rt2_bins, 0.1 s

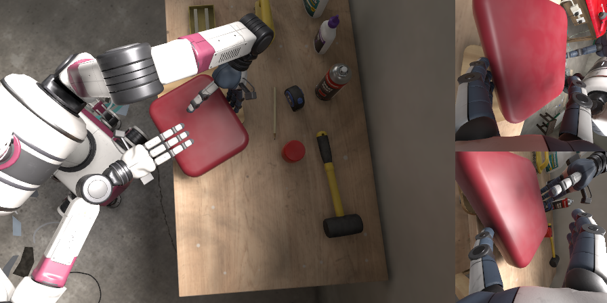R 436 275 138, 16 89 -44, 36 36 86, 126, tips 0 -76 144, 23 74 147, 0 74 147, -23 74 147. L 450 427 122, 1 -66 -75, -39 -70 60, 126, tips 0 76 145, 23 -75 146, 0 -75 146, -23 -75 146. Camera 654 243 1009, -10 12 -99, 76 65 0

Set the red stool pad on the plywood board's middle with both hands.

0 119 139 128 128 128 133 18 128 128 128 128 128 128 128 128 128 128 128 128 116 139 128 128 128 133 16 128 128 128 128 128 128 128 128 128 128 128 128
